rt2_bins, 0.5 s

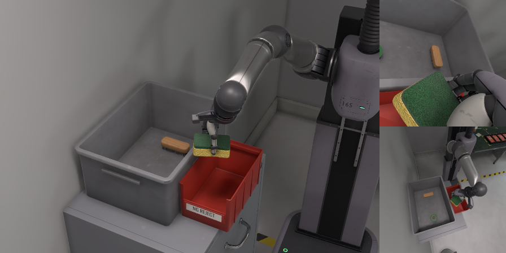R 547 -311 215, 18 3 -98, -79 -59 -16, 54, tips 13 5 104, 17 73 105, 3 71 105, -11 67 103. Camera 1604 89 1105, -74 -32 -59, -40 92 0

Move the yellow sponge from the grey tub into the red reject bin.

0 132 132 102 127 129 135 132 128 128 128 128 128 128 128 128 128 128 128 128
